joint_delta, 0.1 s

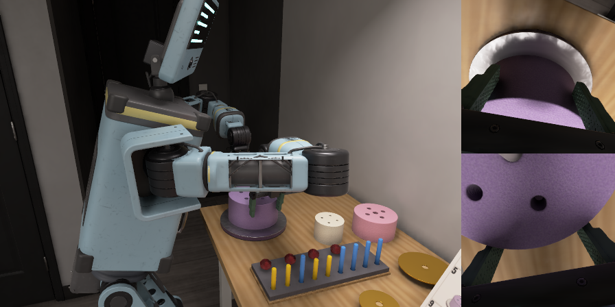R joints 111 33 -104 121 87 -70 -4, 371 -76 954, -1 15 -99, 100 5 0, 91. L joints 114 36 -107 125 86 -68 3, 359 93 953, 1 -15 -99, 100 6 0, 91. Torso joints 472. Base. Camera -67 -913 1478, 33 88 -33, 93 -36 -1

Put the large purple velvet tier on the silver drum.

R483496498493486519494499 L484497497492482518495499 B500500500
